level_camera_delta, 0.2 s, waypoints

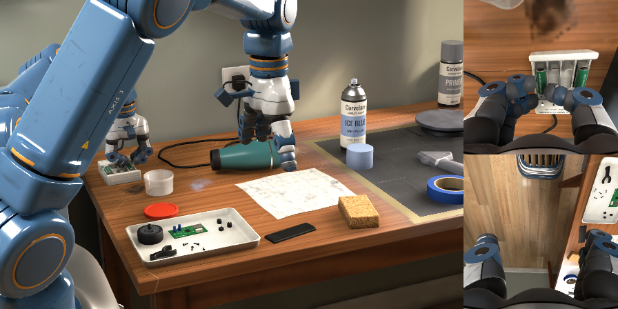R 47 417 1157, 0 100 0, -34 0 94, 115, tips 0 -72 116, 15 70 117, -15 70 117. L -274 668 1781, 4 100 1, -93 5 -36, 8, tips 0 16 108, 15 -15 109, -16 -14 109. Camera 712, -1 35 94, 100 3 0

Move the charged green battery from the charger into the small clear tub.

R500500500 L500509500500500500501t500500500i500500500m500500499
